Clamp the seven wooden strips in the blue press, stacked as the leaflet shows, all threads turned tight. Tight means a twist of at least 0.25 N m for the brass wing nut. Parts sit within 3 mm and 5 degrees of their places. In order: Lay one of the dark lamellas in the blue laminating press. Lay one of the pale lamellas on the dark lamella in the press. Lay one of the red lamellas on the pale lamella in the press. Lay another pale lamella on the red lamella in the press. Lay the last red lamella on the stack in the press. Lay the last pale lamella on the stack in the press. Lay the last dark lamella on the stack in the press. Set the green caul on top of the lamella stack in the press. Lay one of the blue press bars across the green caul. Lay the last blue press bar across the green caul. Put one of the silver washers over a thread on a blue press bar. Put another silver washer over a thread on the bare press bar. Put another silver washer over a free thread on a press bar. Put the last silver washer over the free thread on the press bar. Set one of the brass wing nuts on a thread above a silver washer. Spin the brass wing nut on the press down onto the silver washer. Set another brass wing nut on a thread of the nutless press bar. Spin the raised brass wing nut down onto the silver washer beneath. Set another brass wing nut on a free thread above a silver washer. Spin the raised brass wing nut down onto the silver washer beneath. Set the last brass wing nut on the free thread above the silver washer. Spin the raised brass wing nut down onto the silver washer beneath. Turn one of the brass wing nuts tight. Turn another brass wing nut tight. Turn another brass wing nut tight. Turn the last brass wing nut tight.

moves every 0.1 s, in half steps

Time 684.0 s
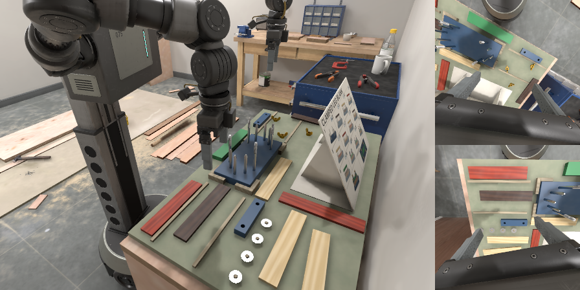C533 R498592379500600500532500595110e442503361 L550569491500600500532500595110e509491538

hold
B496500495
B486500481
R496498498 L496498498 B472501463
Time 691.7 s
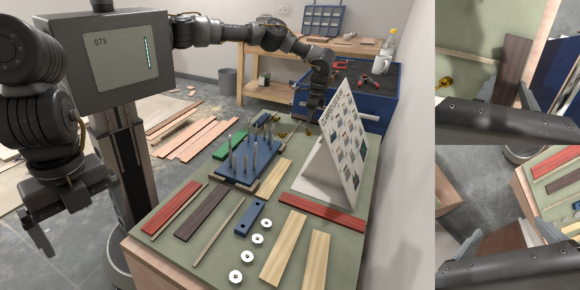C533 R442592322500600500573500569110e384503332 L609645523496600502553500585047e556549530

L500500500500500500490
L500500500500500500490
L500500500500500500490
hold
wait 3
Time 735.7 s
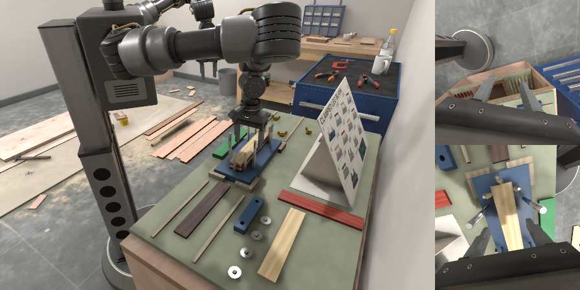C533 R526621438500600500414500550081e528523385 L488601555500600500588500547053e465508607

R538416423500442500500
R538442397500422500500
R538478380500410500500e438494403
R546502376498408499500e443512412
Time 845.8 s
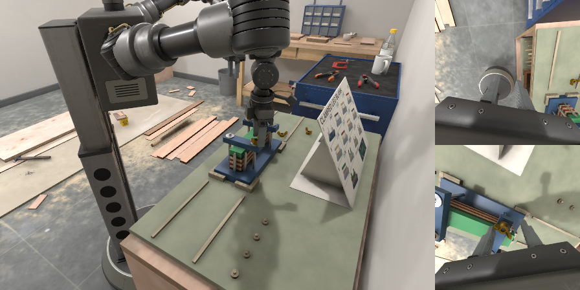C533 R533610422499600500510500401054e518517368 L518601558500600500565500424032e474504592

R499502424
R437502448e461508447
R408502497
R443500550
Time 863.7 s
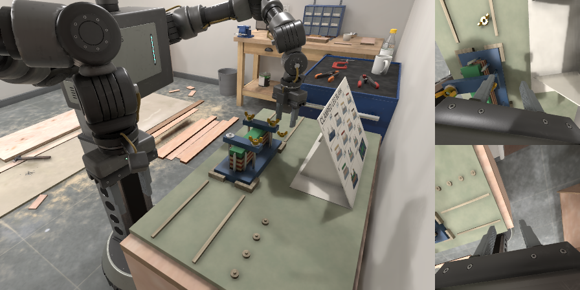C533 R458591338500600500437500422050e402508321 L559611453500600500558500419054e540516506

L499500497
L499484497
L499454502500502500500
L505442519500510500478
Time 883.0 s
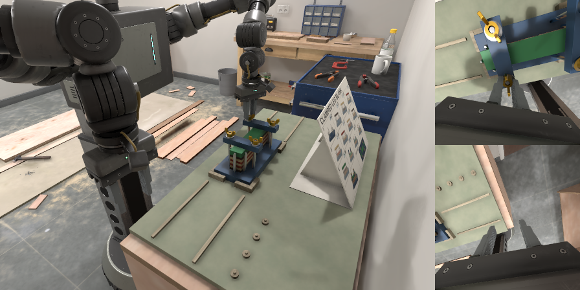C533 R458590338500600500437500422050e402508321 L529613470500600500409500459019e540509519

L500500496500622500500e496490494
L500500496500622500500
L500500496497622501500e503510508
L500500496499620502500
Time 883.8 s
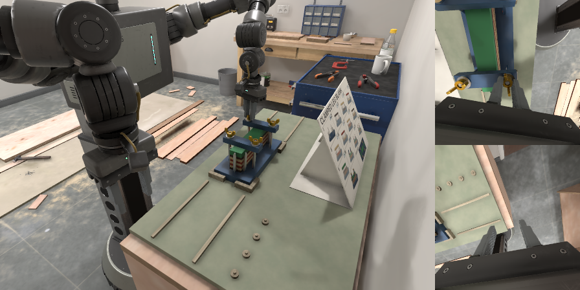C533 R458591338500600500437500422050e402508321 L529613469501600500434500575019e540509519

hold
L497500497499524502500
L497500497499548502500
L499500497499562502500
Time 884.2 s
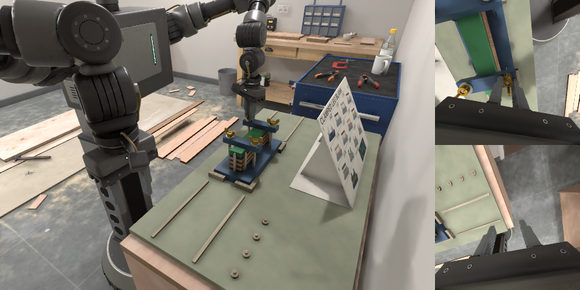C533 R458591338500600500437500422050e402508321 L529613469500600500447500585019e540509519

L499500497500558500500
L499500497500538500500
hold
hold
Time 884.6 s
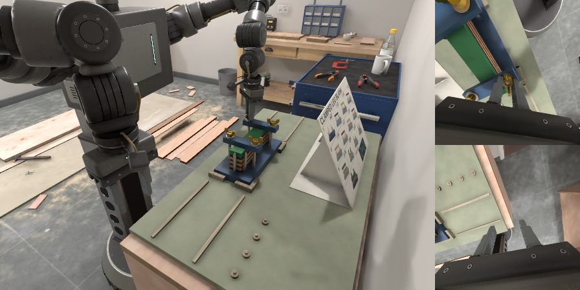C533 R458591338500600500437500422050e402508321 L529613469500600500472500596019e540509519

hold
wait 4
L497500497500524500500
L497500497500548500500e497492497
L499500497500562500500
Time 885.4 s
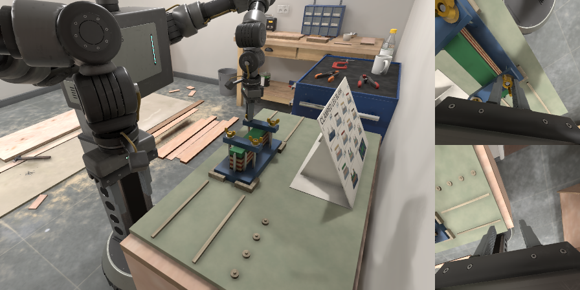C533 R458591338500600500437500422050e402508321 L529613469500600500491500600020e539508518

L501500498499558502500
L501500498500540500500
L501500498500526500492
L501500498500514500492
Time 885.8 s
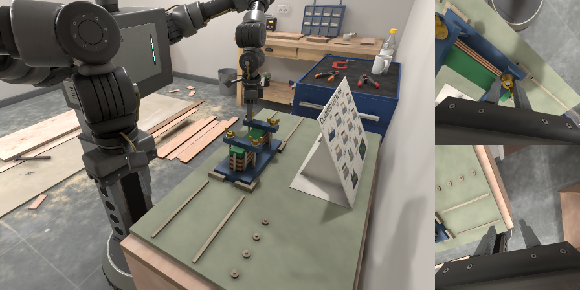C533 R458591338500600500437500422050e402508321 L528613469500600500509500600025e539508518

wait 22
L501500498500512500529
hold
hold
hold
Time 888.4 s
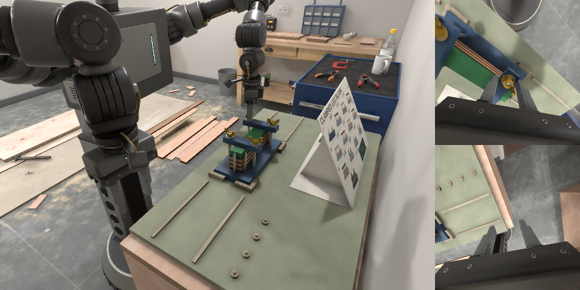C533 R458591338500600500437500422050e402508321 L529613469500600500512500599046e539508518

hold
hold
L499498502498498499500
L499488502498462499500
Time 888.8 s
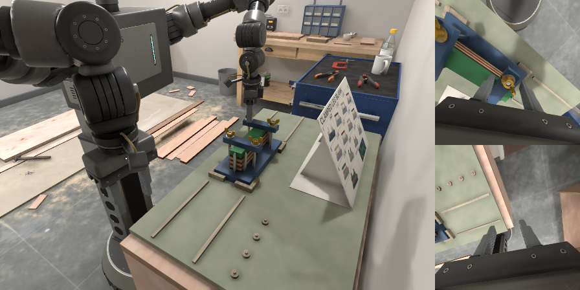C533 R458591338500600500437500422050e401508321 L529613469500600500513500599054e539508518

L500478500500416500500e496486509
L500470500500384500500e494482509
L500468500500376500500e494482510
L500468500500374500500e495486511
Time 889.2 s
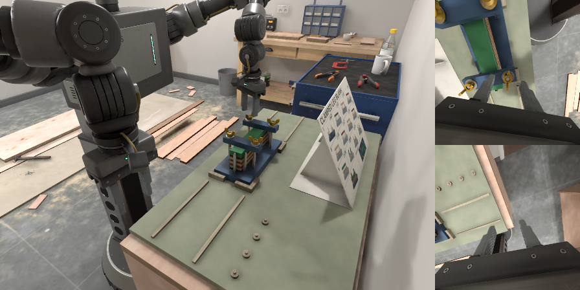C533 R458591338500600500437500422050e402508321 L529607469500600500438500579054e538505520

L502472496500374500500e495488507
L500476483500374500500e497492492
L500480468500374500500e496496477
L500484446500376500500e498500458
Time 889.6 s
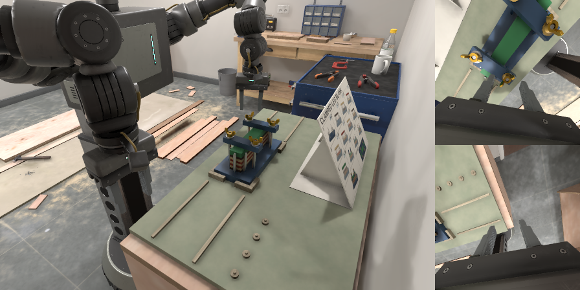C533 R458591338500600500437500422050e402508321 L529602465500600500400500503054e537503519

L500490431500374500500e496506440
L499494418500374500500
L500498409500376500500
L502500406500374500500
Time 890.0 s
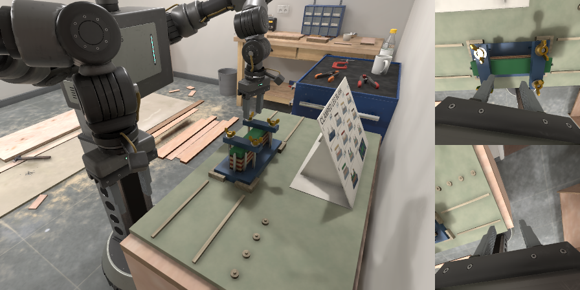C533 R458591338500600500437500422050e402508321 L529601448500600500433500426054e537505506

L502500406500374500500
L500502409499374497500e483524420
L500506416499374497500e481524425
L500510431499376497500e478514437
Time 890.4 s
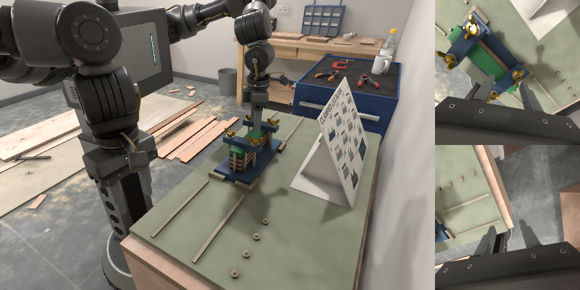C533 R458591338500600500437500422050e402508321 L529602430500600500514500401054e533511490

L499514450500376500500e485520453
L501518470500374500500e489512469
L502522486498374499500e500522485
L502526496498374499500e506526496
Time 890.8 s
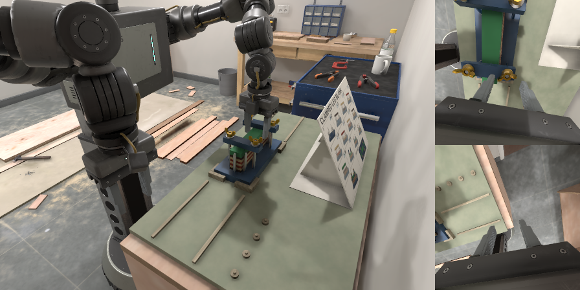C533 R458591338500600500437500422050e402508321 L529606424500600500584500446054e531514482

L500528500500374500500e505522498
L499526502500376500500e505524498
L500522500500376500500e503518497
L500518500500374500500e504518500
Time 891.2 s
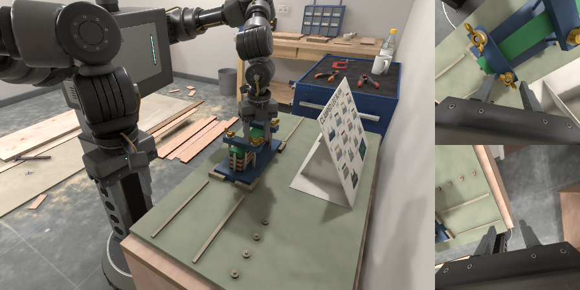C533 R458591338500600500437500422050e402508321 L529610424500600500596500530054e532519482

L500518500500376500492
L499512502500414500500
L499504502500460500500
L500500500500492500492
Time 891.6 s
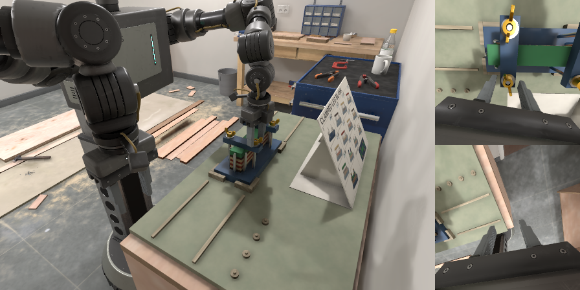C533 R458591338500600500437500422050e402508321 L529613425500600500570500572039e533523482

hold
L500500500500500500492
hold
L502500501500500500492
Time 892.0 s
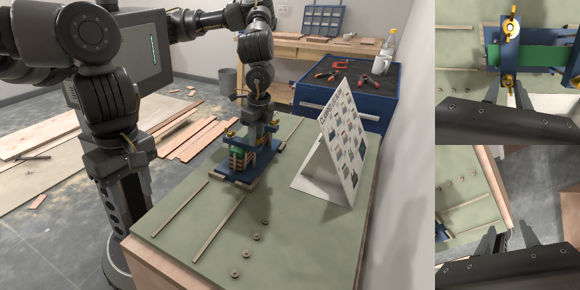C533 R458591338500600500437500422050e402508321 L529613424500600500570500572023e533523482

hold
L500498500498500499492
hold
hold
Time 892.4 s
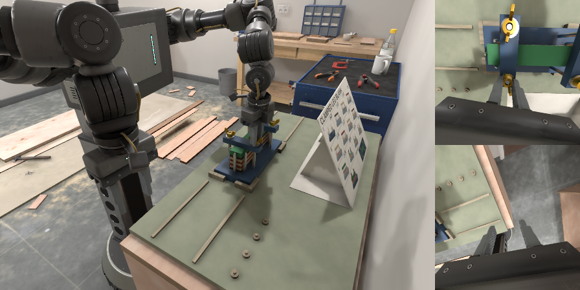C533 R458591338500600500437500422050e402508321 L529613425500600500569500572019e533523482

hold
L498498499500500500492
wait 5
L498498499500548500500
L498500499500594500500e491476494
L498500499500618500500
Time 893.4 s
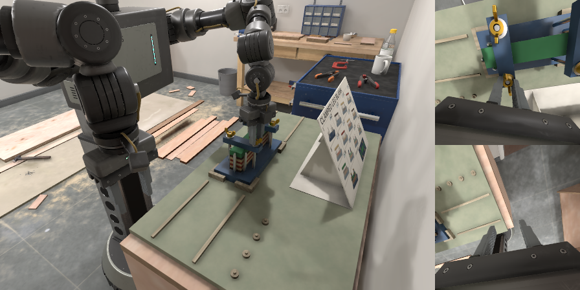C533 R458591338500600500437500422050e402508321 L529613424500600500588500548019e533521482

L497500501500620500500
L500500500500620500500
L500500500500620500500e487470490
L500500500501620498500
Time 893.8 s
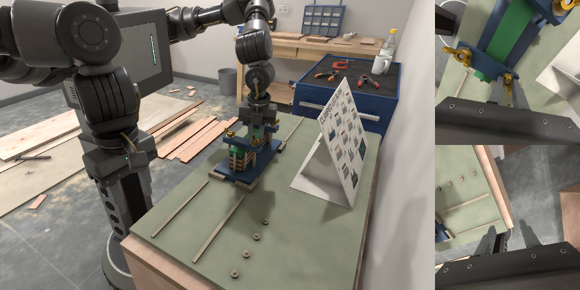C533 R458591338500600500437500422050e402508321 L529613424500600500595500468019e531516481

L502500501501620498500
L502500501501622498500
L502498501500622500500e483472489
L503498499500622500500
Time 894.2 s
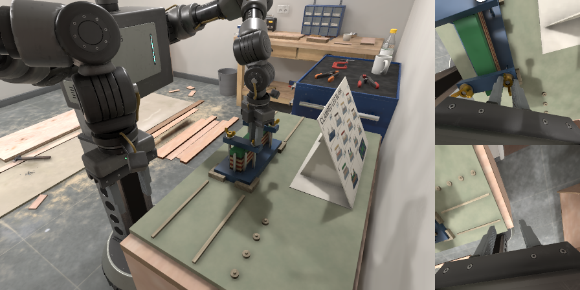C533 R458591338500600500437500422050e402508321 L528613425500600500539500408019e528511479

L503498499500620500500e490486494
L503498499500620500500e498498499
L503498497498620499500
L503498497498620499500e500498500
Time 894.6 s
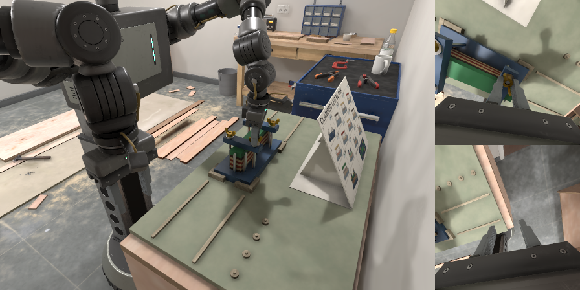C533 R458591338500600500437500422050e402508321 L528613425499600501459500409019e526509478

L503500497498620499500e500500500
L503498497498620499500e504504502
L502500494498622499500e502502501
L500500494498620499500e500500500
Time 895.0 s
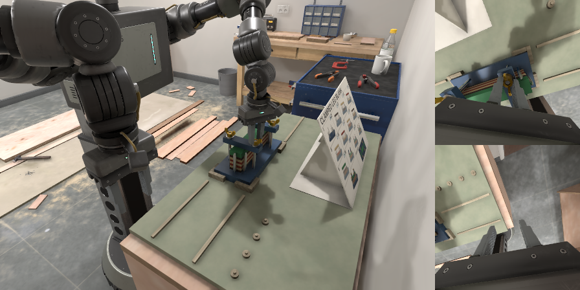C533 R458591338500600500437500422050e402508321 L529613425500600501405500469019e527509478

R498502499 L500500494498620499500e500502500
L500500494498620499500e500502500
L500498494499614502500e503504503
L499498493499576502500
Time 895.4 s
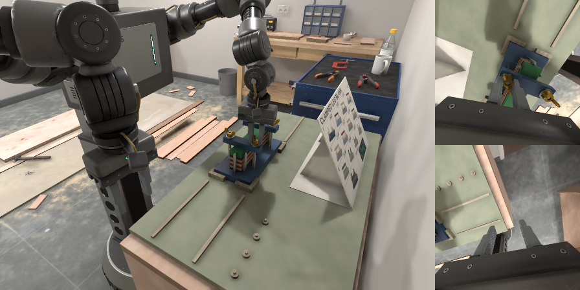C533 R458591338500600500437500422050e401508321 L529613425500600501412500548020e526509478

hold
L499498497498510499492
R502500501 L500498500
hold
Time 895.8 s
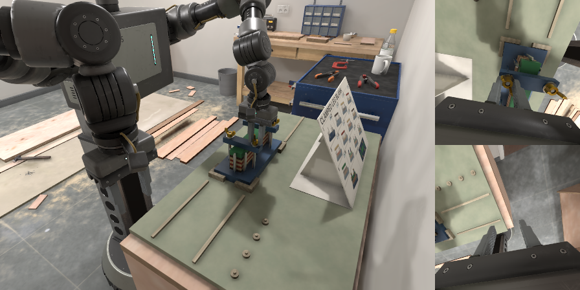C533 R458591338500600500437500422050e401508321 L529613425500600501418500557022e526509477

hold
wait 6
L500498500498506499532
hold
hold
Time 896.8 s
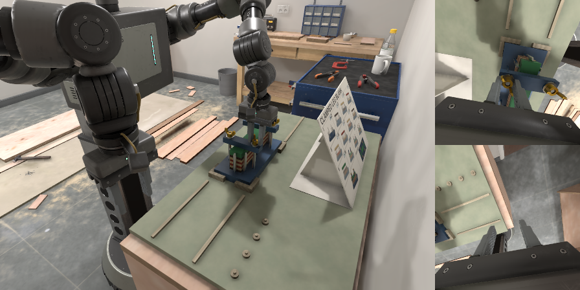C533 R458591338500600500437500422050e402508321 L529613425500600500418500558032e527509478

hold
hold
L500500500500502500500
L500492500500476500500
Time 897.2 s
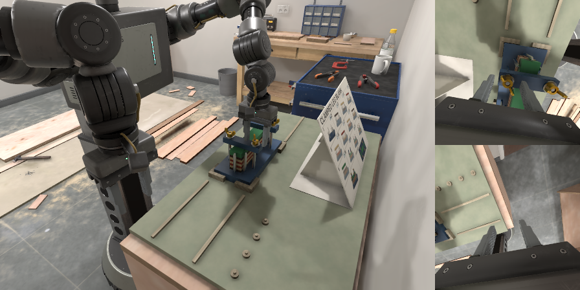C533 R458591338500600500437500422050e402508321 L529613425500600500420500560054e527509478

L500478500500430500500
L499466502500392500500
L499460502500378500500
L502464505500376500500
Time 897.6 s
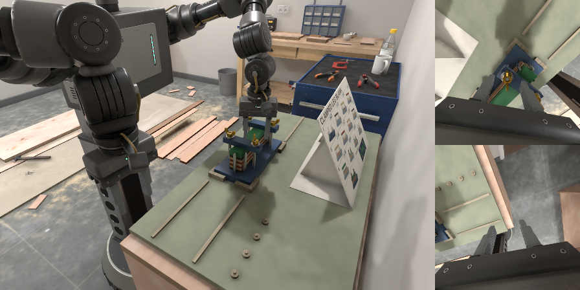C533 R458591338500600500437500422050e402508321 L529607425500600500400500501054e528509481

L505470509500376500500
L514476523500374500500
L526480541500376500500e525506545
L536488560500376500500e525496560
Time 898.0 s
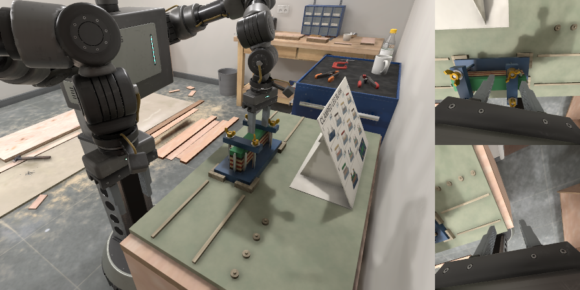C533 R458591338500600500437500422050e402508321 L532602429500600500434500425054e532511487

L544494572500376500500e524492568
L548498578500376500500e526500575
L551498581500376500500e523500576
L546502577502376501500e519502570
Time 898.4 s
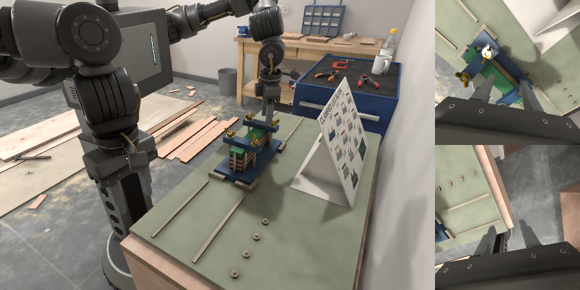C533 R458591338500600500437500422050e402508321 L540601442500600499503499400054e538511502

L543506569502376501500e517510565
L534512555500376500500e513512548
L524518538500378500500e508510533
L512524522500376500500e508518518
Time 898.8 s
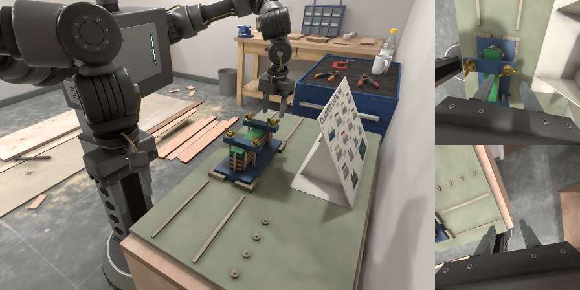C533 R458591338500600500437500422050e402508321 L548602455500600500578500437054e540512512

L505530509500374500500e510532506
L500532500500376500500e507524499
L500530500500378500500e505520498
L500526500500378500500e505524498
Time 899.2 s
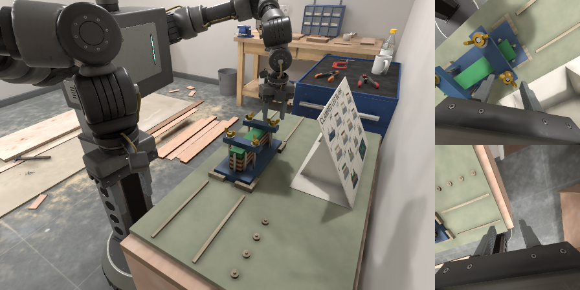C533 R458591338500600500437500422050e402508321 L549609456500600500596500528054e542517513

L500522500500376500500e507532499
L499516502500402500492e506524502
L499508502500448500500e504514506
L500502500500484500500
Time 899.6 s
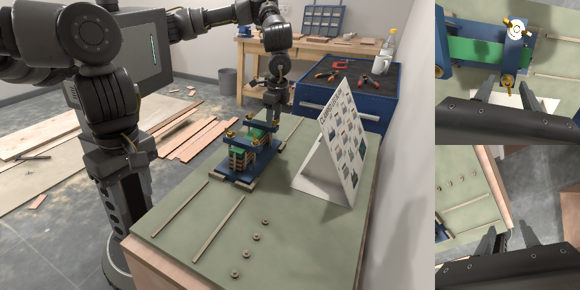C533 R458591338500600500437500422050e402508321 L549613457500600500559500581046e543522513

L500498500500498500492
hold
L498500499500502500492
hold
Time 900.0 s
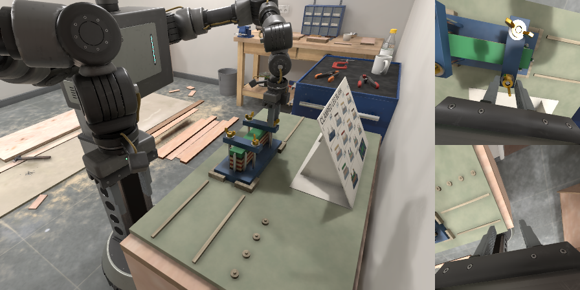C533 R458591338500600500437500422050e402508321 L549612456500600500558500581030e543522513

L500500500500500500492
hold
L500498500500500500492
hold
